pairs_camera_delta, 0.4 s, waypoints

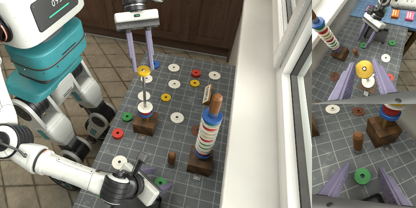R 17 245 869, 45 15 88, 71 54 -46, 67. L -40 -114 819, 13 98 18, -98 16 -14, 41. Base. Camera 870, 0 -65 -76

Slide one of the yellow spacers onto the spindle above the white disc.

R: position x=+0 y=+0 z=+0 | L: position x=-1 y=+68 z=+81 rotation rx=+0.1 ry=+5.9 rz=+7.1 grip=-10 | base forward=+0 left=+0 turn_left=+0.0
